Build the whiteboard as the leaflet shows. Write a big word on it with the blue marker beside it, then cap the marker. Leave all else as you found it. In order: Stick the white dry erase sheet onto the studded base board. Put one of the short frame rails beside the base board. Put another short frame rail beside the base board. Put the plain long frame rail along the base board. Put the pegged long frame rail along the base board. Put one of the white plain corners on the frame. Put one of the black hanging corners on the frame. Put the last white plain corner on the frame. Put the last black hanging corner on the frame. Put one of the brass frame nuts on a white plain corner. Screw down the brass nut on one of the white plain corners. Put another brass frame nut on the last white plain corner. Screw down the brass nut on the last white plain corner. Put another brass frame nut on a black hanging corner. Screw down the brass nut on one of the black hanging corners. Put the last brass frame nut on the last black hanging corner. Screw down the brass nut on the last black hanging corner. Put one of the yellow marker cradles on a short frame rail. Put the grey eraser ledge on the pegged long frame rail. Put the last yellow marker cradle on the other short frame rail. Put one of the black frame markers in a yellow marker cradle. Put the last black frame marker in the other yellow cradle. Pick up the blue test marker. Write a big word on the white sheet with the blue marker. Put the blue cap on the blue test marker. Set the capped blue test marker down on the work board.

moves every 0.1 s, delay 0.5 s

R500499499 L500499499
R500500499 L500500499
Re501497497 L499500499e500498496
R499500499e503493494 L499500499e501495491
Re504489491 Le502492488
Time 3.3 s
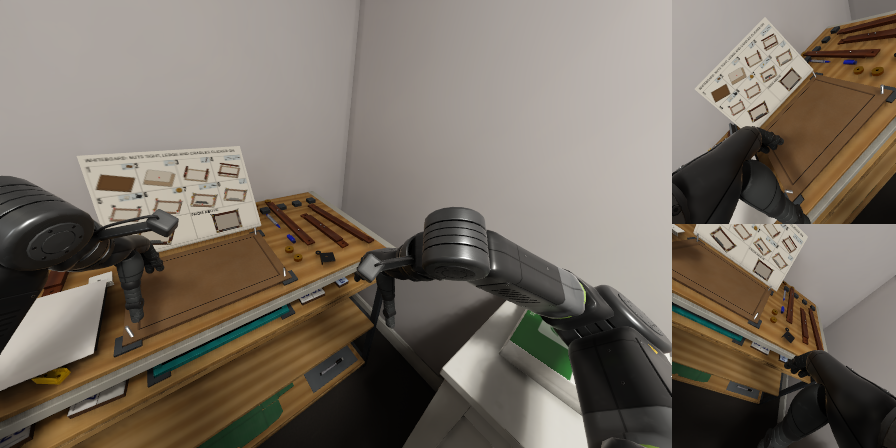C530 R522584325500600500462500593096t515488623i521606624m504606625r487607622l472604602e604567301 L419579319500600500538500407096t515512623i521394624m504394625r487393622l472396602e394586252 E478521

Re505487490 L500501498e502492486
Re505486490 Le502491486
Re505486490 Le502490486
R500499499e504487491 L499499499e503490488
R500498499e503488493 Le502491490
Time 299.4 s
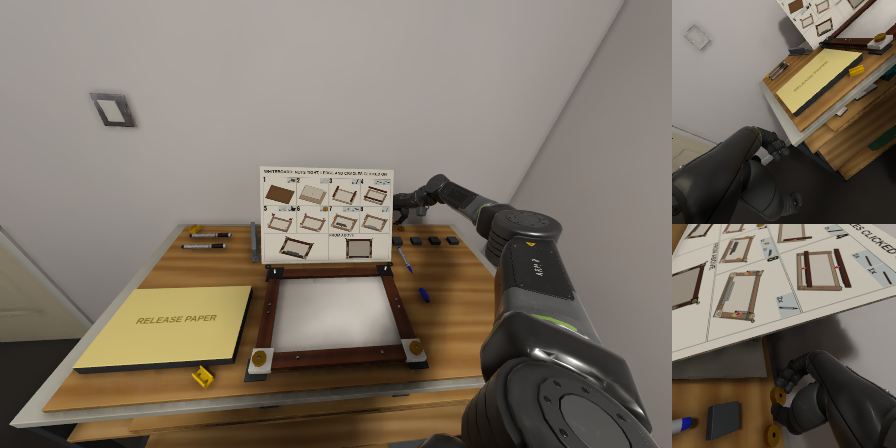C534 R560611425502597524416488553020t515530624i524566625m506565625r490542557l478541552e586557327 L370598246500600500501500400051t515487624i524420626m506420626r490460566l479461560e384555146 E462530

R504507444499499501500t501509498m500496499l500501499
R504508444t501510497i499493498
R498508448499498500500t501510498e521508457
R487506454t501510498i499492498
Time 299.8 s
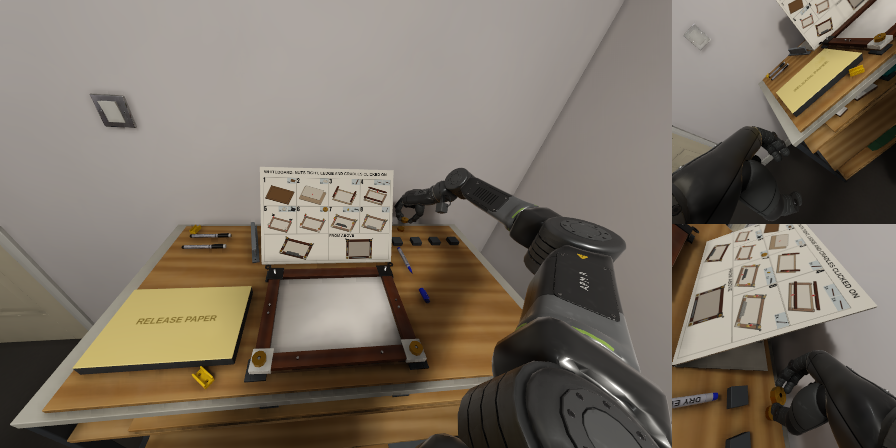C534 R567604413502597524415488552020t515530624i524566625m506565625r490542557l478541552e601555315 L370598246500600500501500400051t515487624i524420626m506420626r490460566l479461560e384555146 E462530

R473503464
R459501473499499501500
R452502481
R453504486
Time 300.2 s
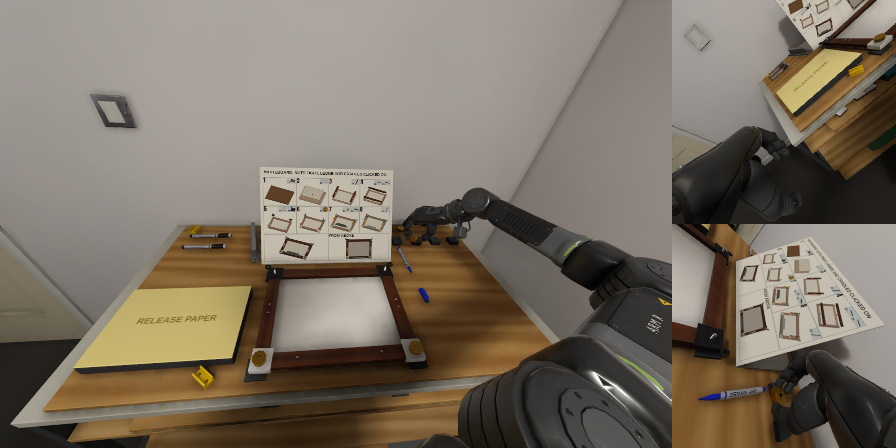C534 R569607390501597524415488551019t515530624i524566626m506564625r490543556l478542551e615559295 L370598246500600500501500400051t515487624i524420626m506420626r490460566l479461560e384555146 E462530

R463505490500499500500e496498512
R477507493e497502508
R489506496
R496505499
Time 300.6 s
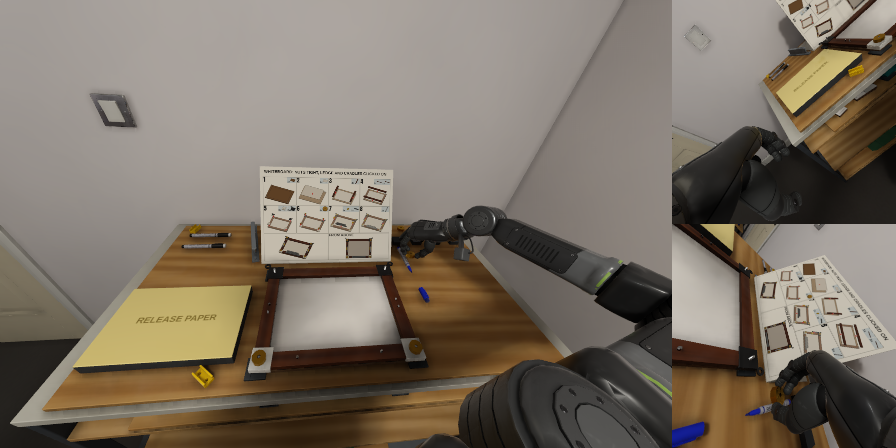C534 R557609373500597524414488550019t515531624i524566626m506563624r490543556l478542551e618558287 L370597246500600500501500400051t515487624i524420626m506420626r490460566l479461560e384555146 E462530

R499503500
hold
hold
hold
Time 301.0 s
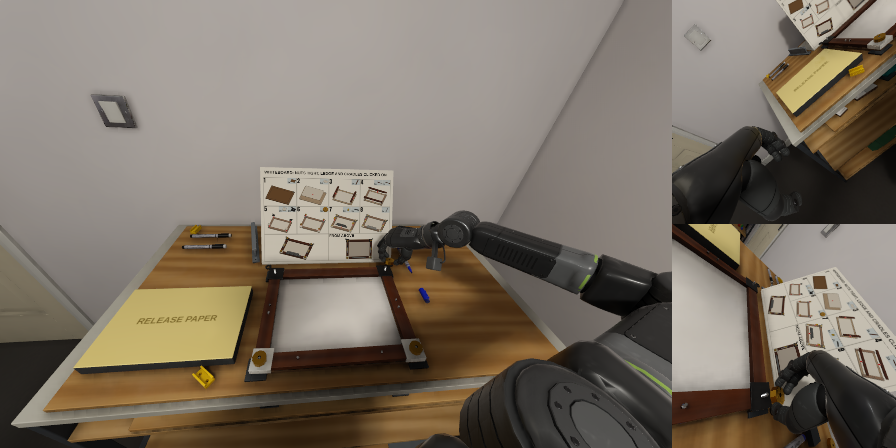C534 R544612369500597524414488549018t515531624i524566626m506563624r490543556l478542551e617558291 L370598246500600500501500400051t515487624i524420626m506420626r490460566l479461560e384555146 E462530

hold
R499499501
R499500502t502510497i498491497
hold
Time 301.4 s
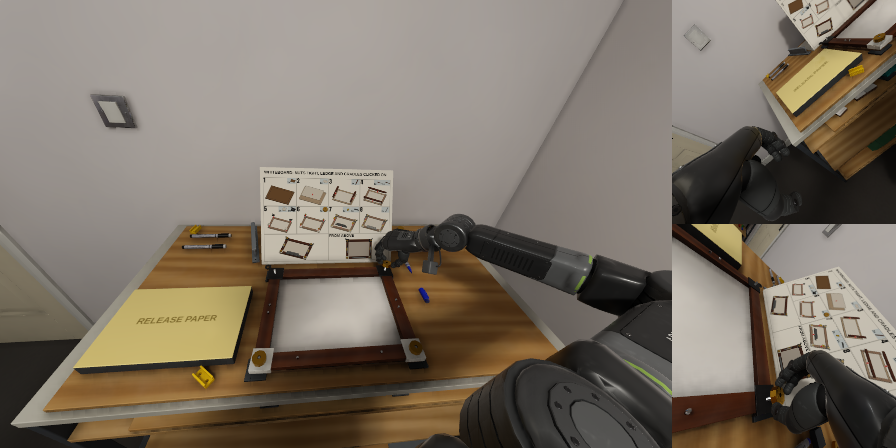C534 R543613369500597524414488549018t515531624i524566626m506563624r490543556l478542551e617558291 L370598246500600500501500400051t515487624i524420626m506420626r490460566l479461560e384555146 E462530

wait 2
R499499500501500500500
R499499499503500499500
R500499499505500499500
R500499499506500498500
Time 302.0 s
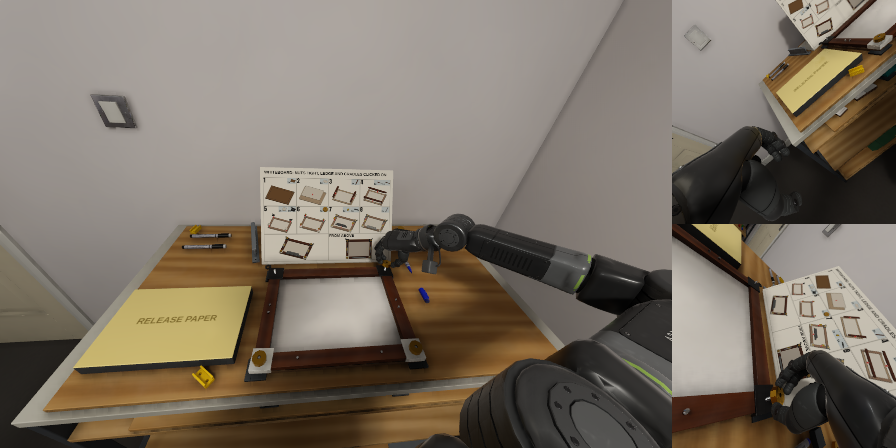C534 R543613369500597524414488549018t515530624i524566625m506563624r490543556l478542551e617558291 L370598246500600500501500400051t515487624i524420626m506420626r490460566l479461560e384555146 E462530

R500500499507501498500
R499499499508501498500
R499499499508500498500
R498500499508500498500
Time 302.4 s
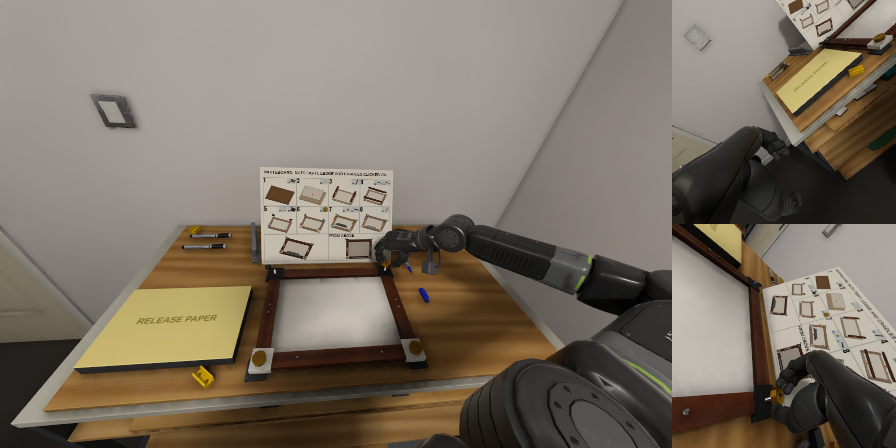C534 R543613369501596527414487549018t515530624i524566625m506563624r490543556l478542551e617558290 L370598246500600500501500400051t515487624i524420626m506420626r490460566l479461560e384555146 E462530

R499500500506500499500
hold
R500500500501500500500
hold
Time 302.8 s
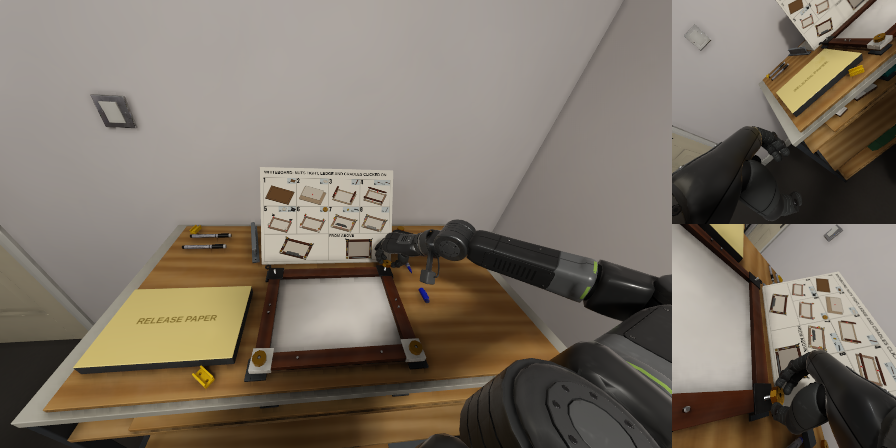C534 R543613369503593537414484548018t515530624i524566625m506563624r490543556l478542551e618558288 L370598246500600500501500400051t515487624i524420626m506420626r490460566l479461560e384555146 E462530

hold
hold
R499501501
R499502501
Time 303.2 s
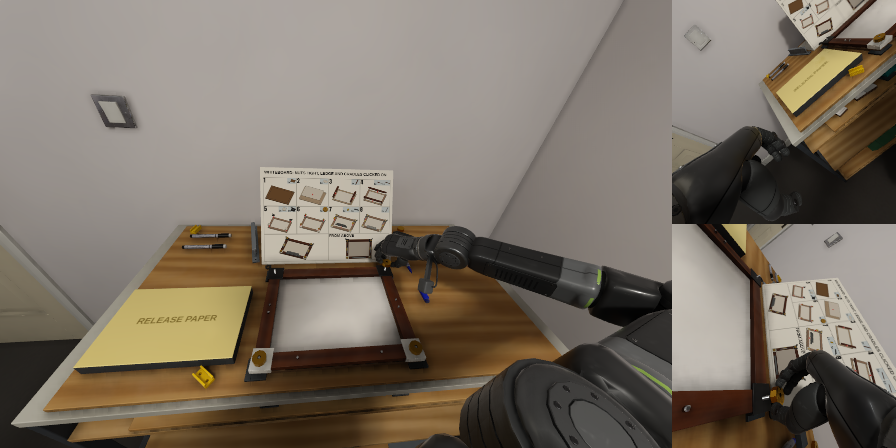C534 R543613369504590543413482547018t515530624i524566625m506563624r490543556l478542551e618558287 L370598246500600500501500400051t515487624i524420626m506420626r490460566l479461560e384555146 E462530

R500503500
R500504500
R500504500
R499503500
hold
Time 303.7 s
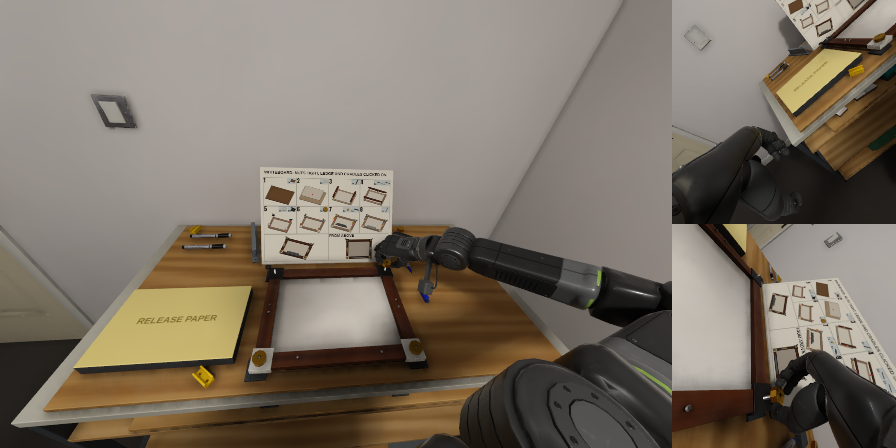C534 R543614369504590543413482547018t515530624i524566625m506563624r490543556l478542551e618558287 L370598246500600500501500400051t515487624i524420626m506420626r490460566l479461560e384555146 E462530

hold
hold
R500501501
R500502501
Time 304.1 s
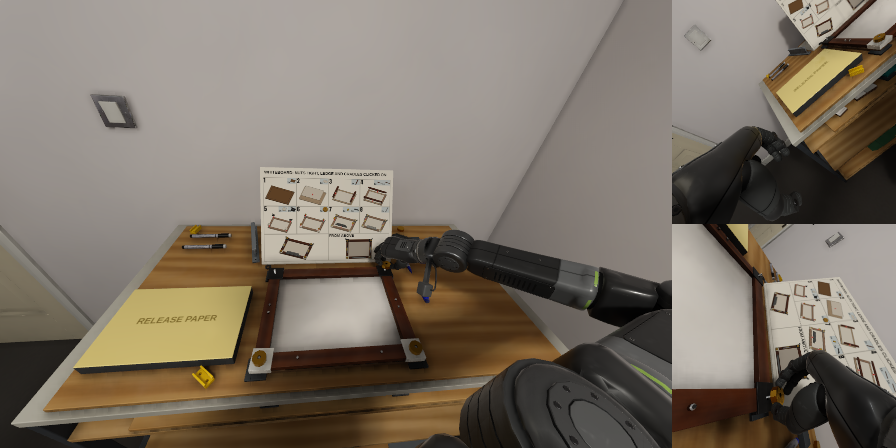C534 R543615369504590543413482547018t515530624i524566625m506563624r490543556l478542551e618558287 L370598246500600500501500400051t515487624i524420626m506420626r490460566l479461560e384555146 E462530

R500503500t503510497m500499500
R499502500
Rm500498499
hold
Rt501508498i499492498m500499499
R500500501t501507498i499493498m500500501
